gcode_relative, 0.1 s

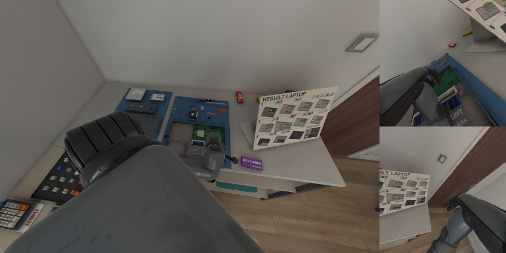R 582 -241 430, 0 0 -100, 100 0 0, 96, tips 17 -13 122, 29 106 123, 6 107 125, -18 107 121. L 411 200 41, 17 12 -98, -76 -62 -20, 32, tips 17 -13 109, 27 -79 111, 6 -44 75, -13 -40 67. Base. Head 48 55. Camera 99 54 661, 39 43 -82, 74 -68 0

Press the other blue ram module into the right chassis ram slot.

T2 G91 G1 X1.1 Y-2.3 Z-1.1 A0.0 B0.0 C0.0 S31.4
T2 M100 (thumb) 0.7 -0.8 -1.3
T2 M100 (index) 0.2 1.1 -1.6
